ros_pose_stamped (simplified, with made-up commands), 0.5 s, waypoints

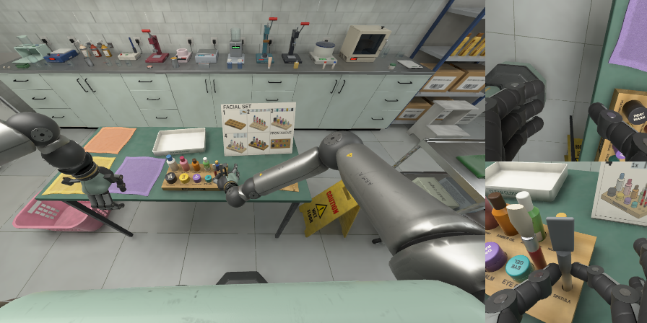R 599 88 90, 80 31 -52, 37 -93 1, 7, tips 0 -14 144, 23 77 145, 0 11 146, -23 77 145. L 427 452 203, 0 -1 -100, 100 1 0, 48, tips 0 34 145, 23 -32 146, 0 -32 147, -23 -32 147. Base. Camera 132 1 745, 64 -2 -77, -2 -100 0
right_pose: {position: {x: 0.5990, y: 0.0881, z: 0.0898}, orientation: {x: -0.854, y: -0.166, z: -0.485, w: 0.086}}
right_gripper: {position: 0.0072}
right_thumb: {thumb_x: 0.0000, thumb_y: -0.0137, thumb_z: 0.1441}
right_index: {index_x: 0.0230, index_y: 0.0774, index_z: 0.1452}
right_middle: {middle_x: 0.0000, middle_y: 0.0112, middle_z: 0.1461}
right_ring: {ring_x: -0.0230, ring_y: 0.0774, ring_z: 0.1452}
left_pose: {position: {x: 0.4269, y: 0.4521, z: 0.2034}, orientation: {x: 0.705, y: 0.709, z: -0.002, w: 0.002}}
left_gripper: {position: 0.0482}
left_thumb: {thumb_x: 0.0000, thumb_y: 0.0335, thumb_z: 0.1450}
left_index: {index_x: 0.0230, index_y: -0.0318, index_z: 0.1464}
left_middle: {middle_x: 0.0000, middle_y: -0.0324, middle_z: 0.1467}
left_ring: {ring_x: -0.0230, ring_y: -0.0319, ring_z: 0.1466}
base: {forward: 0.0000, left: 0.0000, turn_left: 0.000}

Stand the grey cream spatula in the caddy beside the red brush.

right_pose: {position: {x: 0.5990, y: 0.0881, z: 0.0798}, orientation: {x: -0.854, y: -0.166, z: -0.485, w: 0.087}}
right_gripper: {position: 0.0000}
right_thumb: {thumb_x: 0.0000, thumb_y: -0.0113, thumb_z: 0.1431}
right_index: {index_x: 0.0230, index_y: 0.0781, index_z: 0.1452}
right_middle: {middle_x: 0.0000, middle_y: 0.0076, middle_z: 0.1452}
right_ring: {ring_x: -0.0230, ring_y: 0.0781, ring_z: 0.1452}
left_pose: {position: {x: 0.4269, y: 0.4514, z: 0.2037}, orientation: {x: 0.705, y: 0.709, z: -0.002, w: 0.001}}
left_gripper: {position: 0.0481}
left_thumb: {thumb_x: 0.0000, thumb_y: 0.0338, thumb_z: 0.1450}
left_index: {index_x: 0.0230, index_y: -0.0319, index_z: 0.1464}
left_middle: {middle_x: 0.0000, middle_y: -0.0325, middle_z: 0.1468}
left_ring: {ring_x: -0.0230, ring_y: -0.0320, ring_z: 0.1465}
base: {forward: 0.0002, left: -0.0001, turn_left: 0.000}
